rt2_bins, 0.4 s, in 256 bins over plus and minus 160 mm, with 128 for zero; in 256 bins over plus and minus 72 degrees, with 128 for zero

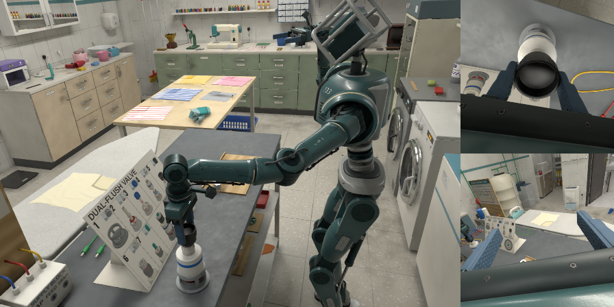R 339 -267 572, 84 55 -7, 55 -84 3, 110. L 477 625 192, -1 -1 -100, -1 100 0, 57. Base. Camera 125 1288 817, 26 -85 -46, -96 -27 -6

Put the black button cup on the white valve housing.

0 128 128 128 128 128 128 0 128 128 126 129 127 132 145 128 128 128
